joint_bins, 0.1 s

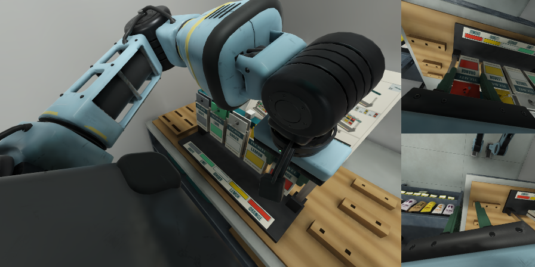R joints 120 38 -61 120 -73 115 -114, 392 -163 1069, 0 0 -100, -34 94 0, 32. L joints 140 35 -89 129 90 -91 94, 423 108 1038, 38 0 -93, 0 100 0, 54. Torso joints 386. Base. Head 51 41. Camera 174 66 1297, 47 58 -66, 78 -63 0

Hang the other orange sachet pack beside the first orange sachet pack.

128 128 128 128 128 128 128 75 128 128 128 128 128 128 127 159 128 128 128 128 128 128
